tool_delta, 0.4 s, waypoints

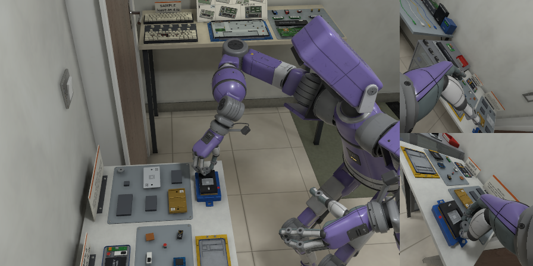R 16 975 1017, 0 100 0, -81 0 -58, 20, tips 15 28 124, 24 63 126, 6 63 126, -10 41 66. L 207 687 581, -65 31 69, 62 -31 72, 96, tips 15 12 123, 21 -106 124, 4 -106 125, -13 -107 122. Base. Camera 1029, 0 63 78, 100 1 0

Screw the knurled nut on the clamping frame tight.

R501500501501500548482t501511497i498493497m500493497r500500498 L500500500 B500500500
